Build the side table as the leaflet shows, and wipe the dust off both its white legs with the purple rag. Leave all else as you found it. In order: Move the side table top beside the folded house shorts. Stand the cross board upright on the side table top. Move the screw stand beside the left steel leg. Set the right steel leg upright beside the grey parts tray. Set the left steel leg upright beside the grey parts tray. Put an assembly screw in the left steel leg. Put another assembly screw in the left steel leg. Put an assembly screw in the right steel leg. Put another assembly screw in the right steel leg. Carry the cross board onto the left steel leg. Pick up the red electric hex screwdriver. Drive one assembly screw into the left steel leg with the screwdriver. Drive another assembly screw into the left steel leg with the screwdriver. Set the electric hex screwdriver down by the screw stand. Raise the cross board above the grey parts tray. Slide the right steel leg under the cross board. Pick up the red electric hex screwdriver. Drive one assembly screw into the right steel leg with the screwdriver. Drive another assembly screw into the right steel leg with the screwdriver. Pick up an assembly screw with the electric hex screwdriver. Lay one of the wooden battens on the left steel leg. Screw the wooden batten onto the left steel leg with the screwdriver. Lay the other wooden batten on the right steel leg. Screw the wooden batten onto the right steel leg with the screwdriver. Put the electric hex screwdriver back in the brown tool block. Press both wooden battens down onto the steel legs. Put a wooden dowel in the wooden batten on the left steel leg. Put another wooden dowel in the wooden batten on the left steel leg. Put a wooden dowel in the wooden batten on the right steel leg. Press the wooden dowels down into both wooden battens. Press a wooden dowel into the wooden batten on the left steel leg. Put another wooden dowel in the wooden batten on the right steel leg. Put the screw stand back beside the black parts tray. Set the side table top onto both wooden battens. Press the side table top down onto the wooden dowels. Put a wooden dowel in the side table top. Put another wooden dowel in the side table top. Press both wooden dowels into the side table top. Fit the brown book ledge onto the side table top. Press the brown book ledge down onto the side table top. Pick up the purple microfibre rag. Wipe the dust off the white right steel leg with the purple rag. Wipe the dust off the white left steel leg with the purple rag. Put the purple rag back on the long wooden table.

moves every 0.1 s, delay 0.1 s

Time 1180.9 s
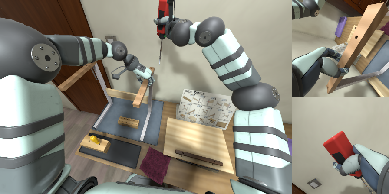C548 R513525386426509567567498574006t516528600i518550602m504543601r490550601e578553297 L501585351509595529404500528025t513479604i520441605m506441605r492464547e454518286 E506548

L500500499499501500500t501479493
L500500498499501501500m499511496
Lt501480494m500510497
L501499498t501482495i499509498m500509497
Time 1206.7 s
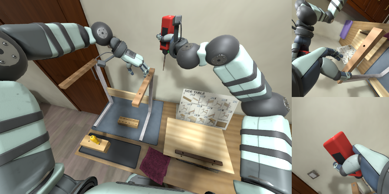C548 R515535368425509566566497575006t516528600i517549602m504543601r490550601e588559294 L487568348517596521403513521052t513493604i520429606m505428605r492466555e434516281 E506548

L441495484491493487500
L442495484491493487500
L443495484491493487500
L445496485491493488500
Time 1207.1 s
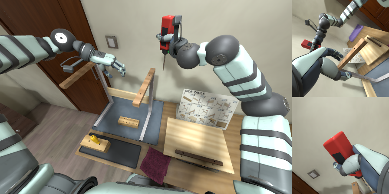C548 R515535368425510566566497575006t516528600i517549602m504543601r490550601e589559294 L462566342535593511406534507052t513493604i520429606m505428605r492466555e411523275 E506548

L449496486491493489500
L459497488493495491500
L475497492496497494500
L490498495498499497500
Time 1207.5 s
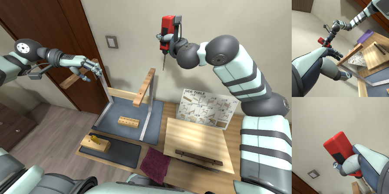C548 R515535368425510566566497575006t516528600i517549602m504543601r490550601e589560294 L442564337549587505413549494052t513493604i520429606m505428605r492466555e396534270 E506548

L499499497
hold
hold
hold
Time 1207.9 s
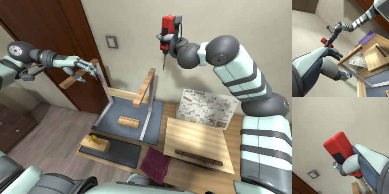C548 R515535368425510566566497575006t516528600i517549602m504543601r490550601e589560294 L441564336550586504414550493052t513493604i520429606m505428605r492466555e395535270 E506548

hold
hold
L503499498
hold
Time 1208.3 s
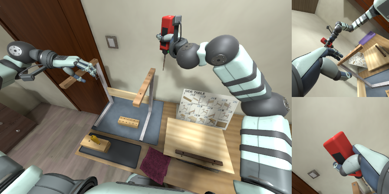C548 R515535368425510566566497575006t516528600i517549602m504543601r490550601e589559294 L441564336550586504414550493052t513493604i520429606m505428605r492466555e395535270 E506548

hold
hold
hold
hold
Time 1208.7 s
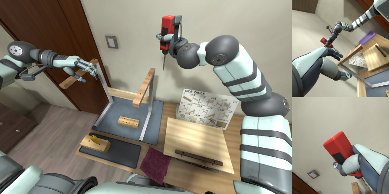C548 R515535368425510566566497575006t516528600i517549602m504543601r490550601e589560294 L441564336550586504414550493052t513493604i520429606m505428605r492466555e395535270 E506548

B498503501
B495509502
B491517502
B487525503
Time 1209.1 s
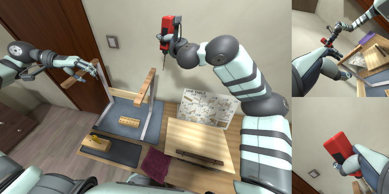C548 R515535368425509566566498575006t516528600i517549602m504543601r490550601e587559294 L440564336550587504414550493052t513493604i520429606m505428605r492466555e393535269 E506548

B483531505
B480538505
B476546502
B476553500
